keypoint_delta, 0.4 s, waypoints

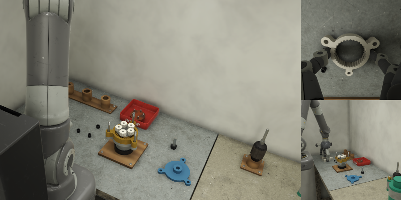R -284 828 911, -2 100 0, -91 -2 42, 86, tips 0 -58 176, 30 115 165, 0 52 178, -30 116 164. Camera 853, 7 58 81, 99 -11 0

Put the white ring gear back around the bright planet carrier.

R500496500486500506514500494t500517499i500487508m500476497r500488508
